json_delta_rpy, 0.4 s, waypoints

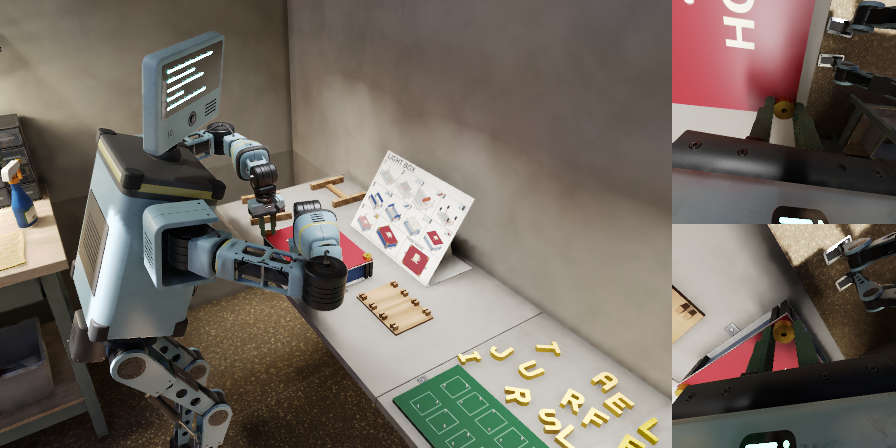R 384 -221 945, 0 0 -100, -93 38 0, 25. L 385 62 945, 0 0 -100, -99 11 0, 25. Base. Camera -193 -1281 1842, 46 73 -51, 85 -53 1

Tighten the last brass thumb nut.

{"right": {"position": {"x": 0.3, "y": -0.7, "z": 0.1}, "rotation": {"roll": 0.0, "pitch": 0.0, "yaw": -51.1}, "grip": 0.14}, "left": {"rotation": {"roll": 0.0, "pitch": 0.0, "yaw": -51.6}, "grip": 0.14}}
